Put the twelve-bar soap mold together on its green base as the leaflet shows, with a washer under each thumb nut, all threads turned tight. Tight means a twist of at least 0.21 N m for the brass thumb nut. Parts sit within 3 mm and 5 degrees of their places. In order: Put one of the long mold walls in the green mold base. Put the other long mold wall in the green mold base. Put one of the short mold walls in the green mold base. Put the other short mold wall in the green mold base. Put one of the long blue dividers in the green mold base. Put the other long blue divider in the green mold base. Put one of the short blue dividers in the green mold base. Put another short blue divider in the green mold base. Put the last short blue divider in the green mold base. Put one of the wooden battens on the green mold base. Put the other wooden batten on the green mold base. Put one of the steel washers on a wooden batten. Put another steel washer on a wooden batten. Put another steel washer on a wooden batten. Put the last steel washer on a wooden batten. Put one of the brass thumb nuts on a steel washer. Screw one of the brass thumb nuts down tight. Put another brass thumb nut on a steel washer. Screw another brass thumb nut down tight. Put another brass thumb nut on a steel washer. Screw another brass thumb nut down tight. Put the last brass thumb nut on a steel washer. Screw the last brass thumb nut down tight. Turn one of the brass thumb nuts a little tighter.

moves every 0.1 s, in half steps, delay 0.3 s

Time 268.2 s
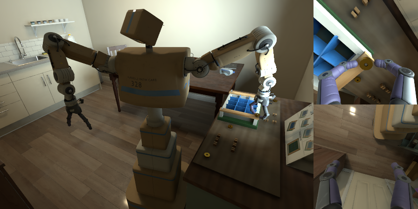C529 R378639448500600500596500471126t500426646i500574647e361530483 L647651469500600500547500412036t500527630i500474630e617534456

L499496502500378500500
L499498502500380500500
L499498502501380498500
L499498502501380498500
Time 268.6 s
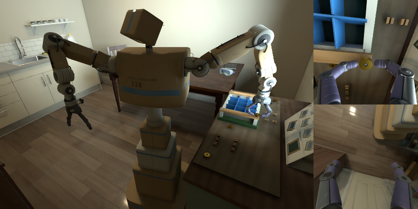C529 R378639448500600500596500471126t500426646i500574647e361530483 L647651469500600500598500480036t500527630i500474630e617532462

L501496503500382500500
L498496503498378499500
L499496504500378500500
L499498502500380500500
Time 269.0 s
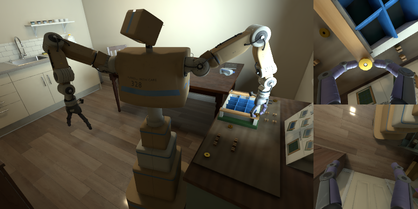C529 R378639448500600500596500471126t500426646i500574647e361530483 L647652469500600500578500562036t500527630i500474630e617532469

L500498500500380500500
L499498502500380500500
L498498503500378500500
L499496502501378498500
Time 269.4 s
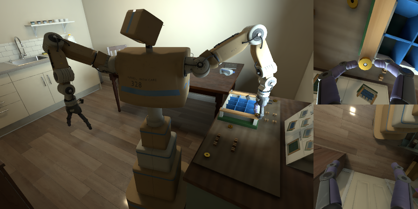C529 R378639448500600500596500471126t500426646i500574647e361530483 L647651469500600500502500600036t500527630i500474630e617533476

L499496502501382498500
L501498503500382500500
L501498503498386499500
L499498502500430500500
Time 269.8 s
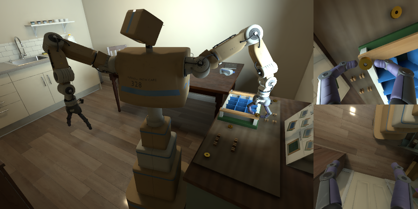C529 R378639448500600500596500471126t500426646i500574647e361530483 L647651469500600501424500565036t500527630i500474630e616535483

L499498502500472500500
hold
hold
Lt500494500i500505500
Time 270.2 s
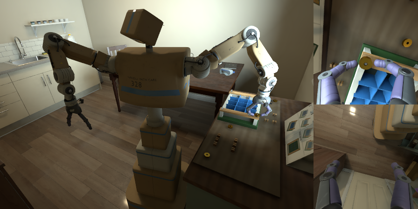C529 R378639448500600500596500471126t500426646i500574647e361530483 L647651469500600500401500517036t500527630i500474630e616537487

hold
Lt500495500i500505500
Lt500502500i500505500
Lt500500499i500503499
Lt500495497i500510495
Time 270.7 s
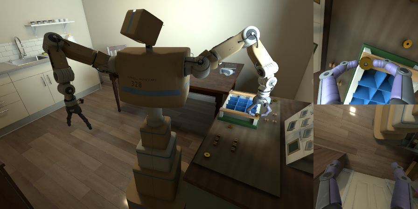C529 R378639448500600500596500471126t500426646i500574647e361530483 L647652469500600500401500517028t500522630i500478630e616537487

Lt500489494i500517491
Lt500489494i500518490
L496496502500508500500t500487494i500519490
L497496501500548500500
L497496501500594500500
L497496501500616500500i500519490
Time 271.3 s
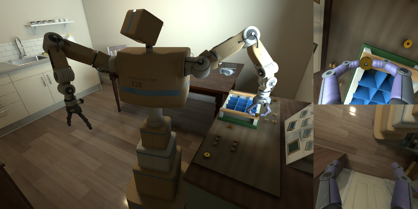C529 R378639448500600500596500471126t500426646i500574647e361530483 L647652469500600500402500519023t500521629i500481629e616537487

L498496503500620500500
L498496503500620500500
L498496503500620500500
L498496503500622500500
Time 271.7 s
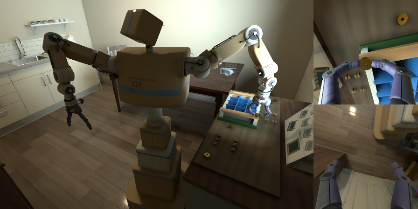C529 R378639448500600500596500471126t500426646i500574647e361530483 L647652469500600501442500582022t500520629i500481629e617534481

L498496503500620500500
L499496504500622500500
L499496504500620500500
L499496504500622500500
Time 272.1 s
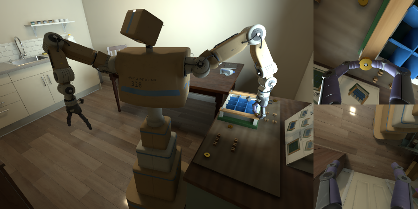C529 R378639448500600500596500471126t500426646i500574647e361530483 L647652469500600501526499596022t500520629i500481629e617532475

L499496504500622500500
L499496504500620500500
L499496504500620500500
L501496503500620500500
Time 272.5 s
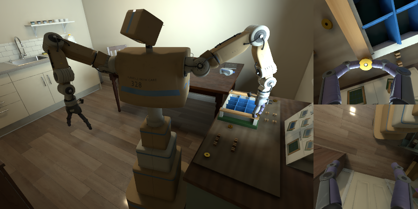C529 R378639448500600500596500471126t500426646i500574647e361530483 L647652469500600500591500541022t500520629i500481629e617532468

L501496503500620500500
L501496503500622500500
L501496503500620500500
L501496503500620500500
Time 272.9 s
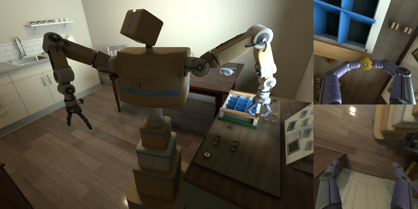C529 R378639448500600500596500471126t500426646i500574647e361530483 L647652469500600501589500455022t500520629i500481629e617533461

L501496503499622502500
L499496502499622502500
L499496502500622500500
L499496502500622500500
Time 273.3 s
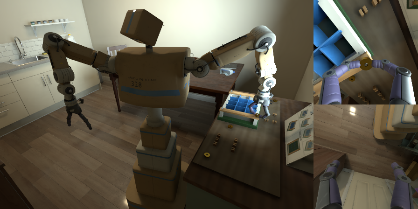C529 R378639448500600500596500471126t500426646i500574647e361530483 L647652469500600501523501403022t500520629i500481629e617535455

L499496502499620502500
L499496502499620502500
L498496503500622500500
L498496503500622500500
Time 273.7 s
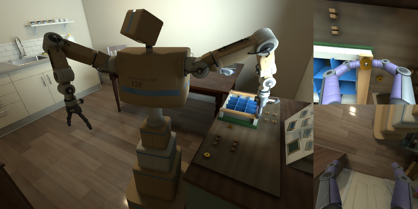C529 R378639448500600500596500471126t500426646i500574647e361530483 L647652469500600501439501420022t500520629i500481629e617537449

L498496503500614500500
L498496503499574502500
L498496503499526502500
Lt500491496i500517492
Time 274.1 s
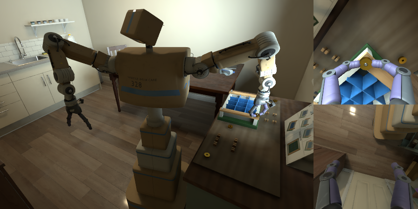C529 R378639448500600500596500471126t500426646i500574647e361530483 L647652469500600501400501495022t500520629i500481629e617540444

Lt500492496i500514493
Lt500494497i500512495
Lt500498499i500505498
L498496503498490499500t500501500i500499500
L498496503498452499500t500503500i500497500
L499498502500414500500t500505500i500496499
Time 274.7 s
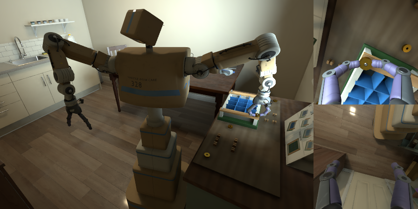C529 R378639448500600500596500471126t500426646i500574647e361530483 L647652469500600500400500507023t500520629i500481630e618541444

L501498503500394500500t500506501i500495500
L499498502500388500500t500503500
L499498502500388500500t500501500
L499496502501388498500
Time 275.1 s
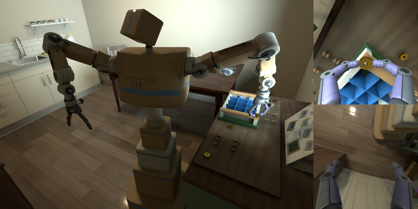C529 R378639448500600500596500471126t500426646i500574647e361530483 L647652469500600500406500465031t500525630i500477630e618539447

L499496502501386498500
L499498502498386499500
L499498502498388499500
L499496502500386500500
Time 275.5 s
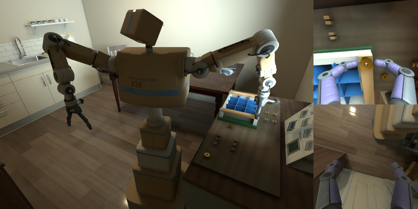C529 R378639448500600500596500471126t500426646i500574647e361530483 L647652469500600500462501408036t500527630i500474630e617537450

L499496502500386500500
L501496503500388500500
L498498503500386500500
L499498502500388500500e499490533
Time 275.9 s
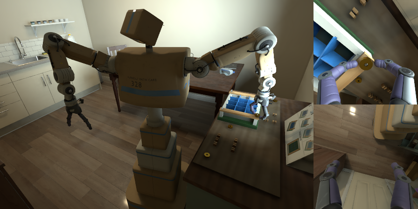C529 R378639448500600500596500471126t500426646i500574647e361530483 L647652469500600500542500409036t500527630i500474630e617534456

L499498502500388500500
L499496502500386500500
L499496502500388500500
L499498502500386500500
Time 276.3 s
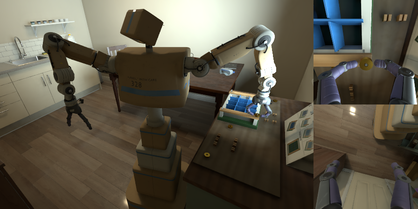C529 R378639448500600500596500471126t500426646i500574647e361530483 L647652469500600500595500470036t500527630i500474630e617533463

L499498502500388500500
L501498503500386500500
L501496503500386500500
L499496504500386500500
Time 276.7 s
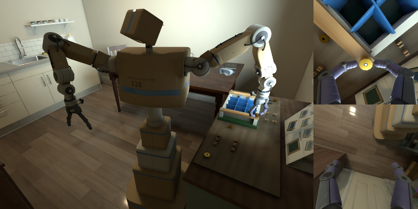C529 R378639448500600500596500471126t500426646i500574647e361530483 L647652469500600500587500549036t500527630i500474630e617532469

L498498503500388500500
L499498502500396500500
L499498502500430500500
hold
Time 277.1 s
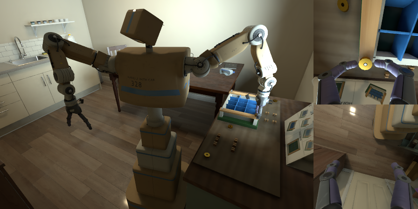C529 R378639448500600500596500471126t500426646i500574647e361530483 L647652469500600500523500597036t500527630i500474630e617533476

hold
hold
Lt500494500i500505500
L499498502500500500500
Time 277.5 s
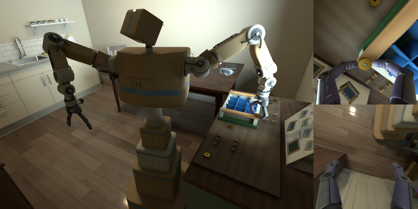C529 R378639448500600500596500471126t500426646i500574647e361530483 L647652469500600500482500598036t500527630i500474630e617533478

Lt500495500i500505500
Li500500501
Lt500501499i500504498
Lt500496496i500512494
Lt500491494i500519490
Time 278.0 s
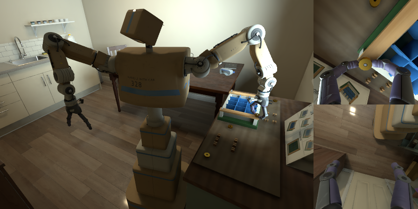C529 R378639448500600500596500471126t500426646i500574647e361530483 L647652469500600500482500598028t500522630i500477631e617533478

Lt500490495
L499494504500522500500t500488495i500519491
L501494503500562500500
L501496503500590500500
L501496503500600500500
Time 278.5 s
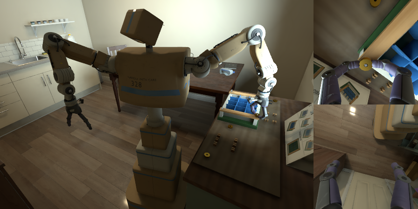C529 R378639448500600500596500471126t500426646i500574647e361530483 L647652469500600500488500599023t500520629i500481629e617533477

L501496503500602500500
L501496503500602500500
L499496504500602500500
L499496504499604502500
